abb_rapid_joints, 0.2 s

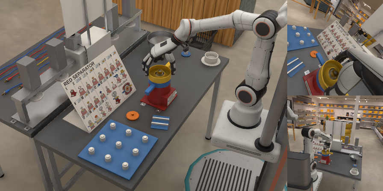R joints 18 -6 124 25 45 -75, 540 -51 956, -1 0 -100, 94 35 0, 117, tips 21 -1 177, 34 136 178, 9 138 178, -14 60 80, -31 59 72. Torso joints 424. Base. Camera 53 1395 2086, 28 -71 -65, -93 -37 0
MoveAbsJ [18.1,-6.3,123.6,25.3,45.0,-74.8], vmax, fine, tool0;
g_MoveTo 117.1;
Set_thumb [21.2,-1.4,176.9];
Set_index [33.9,136.5,178.3];
Set_middle [8.7,137.5,177.8];
Set_ring [-13.9,60.2,79.8];
Set_little [-31.1,59.4,72.2];
Set_torso [424.4];
Set_base [0.0,0.0,0.0];

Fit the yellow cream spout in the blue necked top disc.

MoveAbsJ [17.9,-6.2,123.3,24.5,45.3,-74.0], vmax, fine, tool0;
g_MoveTo 102.4;
Set_thumb [21.6,12.8,178.1];
Set_index [33.4,129.1,179.3];
Set_middle [8.6,131.5,178.0];
Set_ring [-14.1,60.6,79.7];
Set_little [-30.6,59.4,72.0];
